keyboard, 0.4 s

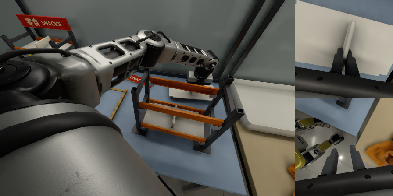R 326 247 32, -22 97 7, 90 18 39, 28. L 258 474 473, 3 99 16, 99 -1 -12, 8. Base. Head 45 49. Camera 529, 0 75 66, 100 0 0

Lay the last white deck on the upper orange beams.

L> a17 r89 s6 k2 e3 l6 x7
